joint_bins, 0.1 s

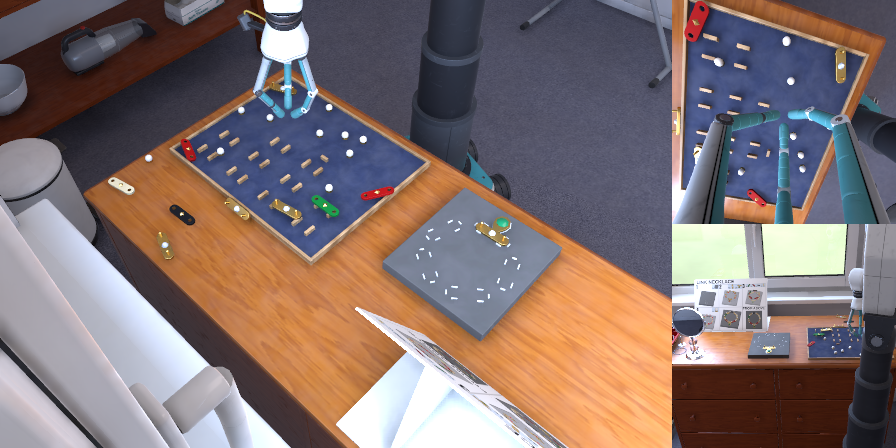R joints -4 101 -74 133 29 -37 -27, 125 -459 70, -9 -3 -100, -11 99 -2, 14, tips 0 -13 199, 12 7 200, -12 7 200. Torso joints 548. Base. Camera 998 -736 837, -58 24 -78, 42 91 -3

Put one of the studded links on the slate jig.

126 127 116 130 103 126 141 21 128 128 128 128 128 128 128 128 128 128 128 128 128
